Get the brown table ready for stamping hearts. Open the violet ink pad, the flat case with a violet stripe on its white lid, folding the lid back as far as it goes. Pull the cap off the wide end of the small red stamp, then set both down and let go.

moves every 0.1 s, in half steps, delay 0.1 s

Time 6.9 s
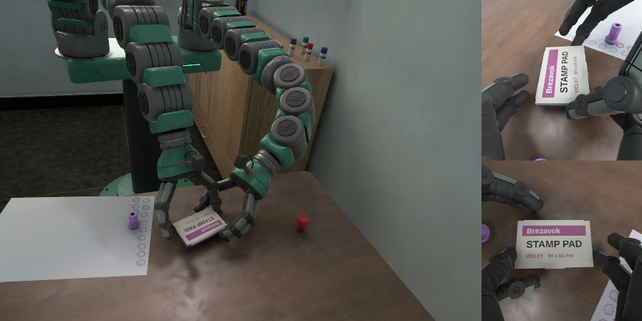C535 R491618369530584455425492435097t500439645i512562647m488542648e440525444 L501621372438554443436508576078t500548645i512453647m488453647e521565468

L499504502504500506500t500488500i500512500m500512500
L499502502504500506500t500489500i500512500m500512500
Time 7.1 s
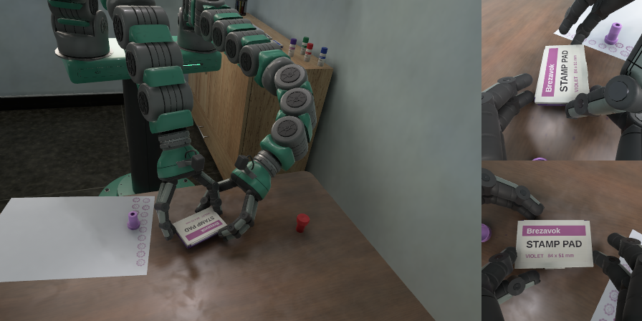C535 R491618369530584455425492435097t500439645i512562647m488542648e440525444 L501621372437554444436505577064t500540645i512460647m488460647e522567468

Lt500499500i500501500m500501500
Lt500488497i500509498m500509498
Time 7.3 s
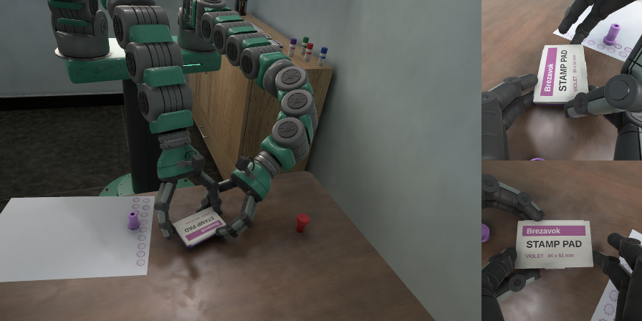C535 R491618369530584455425492435097t500439645i512562647m488542648e440525444 L501622373437554445436503577056t500537646i512464647m488464647e523568468

Lt500470490i500522494m500521494
L501500498t500456480i500535489m500534489
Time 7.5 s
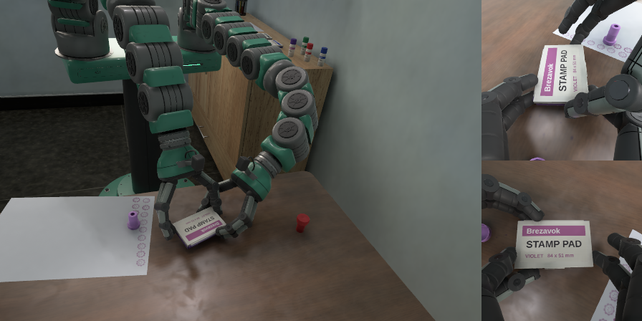C535 R491618369530584455425492435097t500438645i512562647m488542648e440525444 L501622373436554445436502577053t500535645i512465646m488466646e523569468

Li500534489
Lt500456479i500532489m500537487
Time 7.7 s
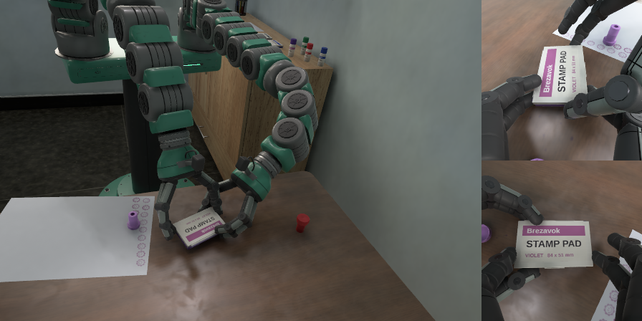C535 R491618368530584455425492435097t500438645i512562647m488542648e440526444 L501622372436554445436502577049t500533644i512468645m488466646e523569468

Lt500457480i500533490
hold
Rt500515501
Rt500526501
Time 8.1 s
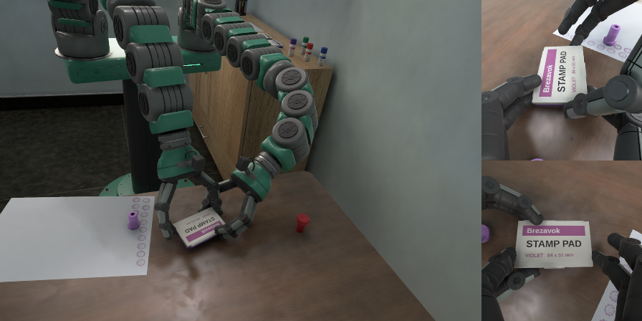C535 R491618368530584455424492435097t500438644i512562647m488542648e440526444 L501622372436554445436502577049t500533644i512468645m488466646e523569468

hold
hold
Rm500472495
Rm500471495
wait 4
R500496500503500503500 L502500501499500497500
R501492498508500507500
